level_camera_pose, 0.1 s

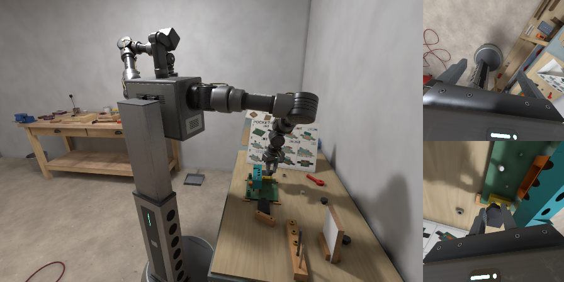R 298 602 1006, -4 99 14, -95 0 -32, 32. L -285 203 1451, 0 100 0, 100 0 1, 110. Base. Camera 691, -2 37 93, 100 5 0
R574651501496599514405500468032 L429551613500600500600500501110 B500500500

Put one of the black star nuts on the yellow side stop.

R574652501496599514405501468000
